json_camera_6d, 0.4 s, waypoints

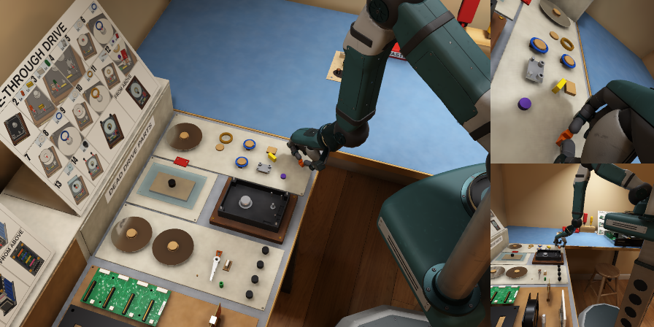R 147 -4 1451, 1 61 79, -66 -59 46, 4, tips 18 32 106, 19 59 108, 7 44 68. Base. Camera 1145, 0 -62 -79
{"arm": {"position": [0.147, -0.004, 1.451], "rotation": [-0.751, 0.523, -0.402, -0.660, -0.590, 0.465], "gripper": 0.004, "thumb": [0.018, 0.032, 0.106], "index": [0.019, 0.059, 0.108], "middle": [0.007, 0.044, 0.068]}, "base": [0.000, 0.000, 0.000]}

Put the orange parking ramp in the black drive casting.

{"arm": {"position": [0.147, -0.004, 1.451], "rotation": [-0.752, 0.523, -0.402, -0.659, -0.591, 0.465], "gripper": 0.013, "thumb": [0.018, 0.027, 0.107], "index": [0.018, 0.066, 0.108], "middle": [0.007, 0.044, 0.069]}, "base": [0.000, 0.000, 0.000]}
